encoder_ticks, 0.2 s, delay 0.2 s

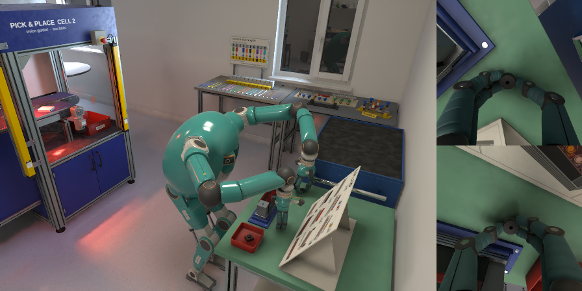R joints 95 73 -57 102 -88 95 -62, 522 -250 19, 1 1 -100, 41 -91 0, 18, tips 0 -17 144, 12 18 146, -12 18 146. L joints 129 44 -97 87 -72 76 116, 535 37 17, 0 0 -100, 65 76 0, 19, tips 0 18 144, 12 -19 146, -12 -17 146. Torso joints 382. Base. Camera 773 -1204 874, -45 77 -46, 86 51 1
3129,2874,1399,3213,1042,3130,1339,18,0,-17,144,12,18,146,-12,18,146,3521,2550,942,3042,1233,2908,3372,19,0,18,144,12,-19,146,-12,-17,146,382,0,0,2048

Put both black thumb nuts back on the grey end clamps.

3132,2874,1400,3212,1044,3132,1334,3,0,2,135,12,2,140,-12,2,140,3522,2550,943,3043,1234,2910,3372,4,0,2,138,12,-7,143,-12,-5,142,382,0,0,2048
